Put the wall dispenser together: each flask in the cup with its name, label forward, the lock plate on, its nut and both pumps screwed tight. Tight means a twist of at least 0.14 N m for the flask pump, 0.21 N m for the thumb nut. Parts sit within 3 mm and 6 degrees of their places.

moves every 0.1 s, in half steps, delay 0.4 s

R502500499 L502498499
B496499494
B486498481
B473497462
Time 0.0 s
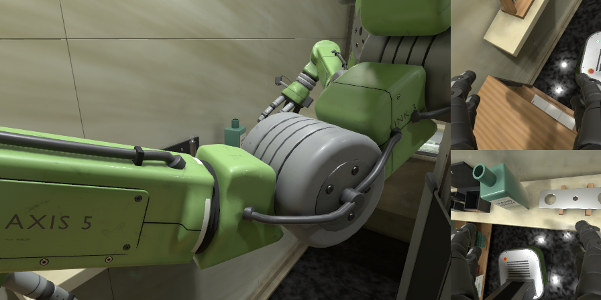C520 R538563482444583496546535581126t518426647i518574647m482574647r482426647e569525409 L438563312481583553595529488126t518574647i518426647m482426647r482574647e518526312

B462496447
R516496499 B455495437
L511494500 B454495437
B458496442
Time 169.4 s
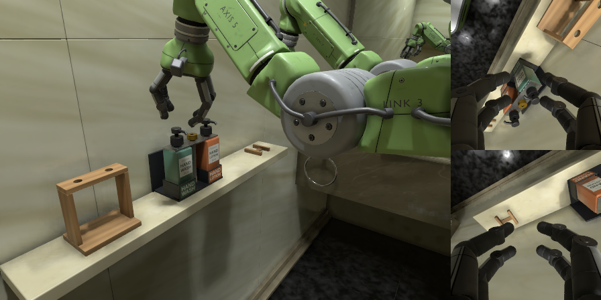C520 R532537475477595523413490453030t518477647i518523647m482522647r482478646e592521416 L477533401479594525404476511041t518528647i518472646m482472647r482528646e532519339

done
